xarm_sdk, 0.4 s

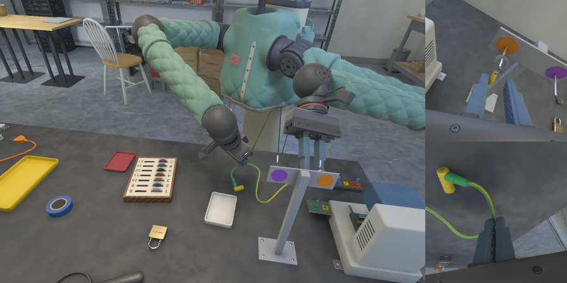R 575 409 60, -49 5 -87, -11 -99 1, 3. L 637 637 228, 63 52 -58, 73 -64 22, 22. Camera 1054 768 560, -56 -59 -58, -74 67 4
right.set_servo_cartesian([574.7, 408.8, 60.2, 179.4, 29.8, -6.8])
right.set_gripper_position(23)
left.set_servo_cartesian([637.2, 636.8, 228.3, 159.5, -52.0, 65.1])
left.set_gripper_position(167)

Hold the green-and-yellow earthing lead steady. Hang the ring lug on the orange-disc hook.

right.set_servo_cartesian([574.8, 408.6, 47.3, 179.4, 29.8, -6.7])
right.set_gripper_position(0)
left.set_servo_cartesian([614.3, 617.6, 256.4, 159.4, -52.1, 65.2])
left.set_gripper_position(268)
